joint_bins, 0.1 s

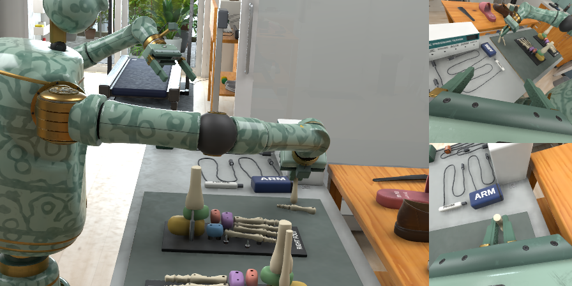R joints 98 23 -99 49 -61 64 -83, 692 -102 90, 20 68 -70, 96 -27 1, 11. L joints 50 79 -15 115 -82 81 -46, 462 284 278, 37 -73 -57, -86 -51 9, 110. Torso joints 272. Base. Camera -12 -1537 635, 30 91 -28, 95 -30 6

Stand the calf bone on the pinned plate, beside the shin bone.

130 128 128 129 128 129 129 0 128 128 128 128 128 128 128 255 128 128 128 128
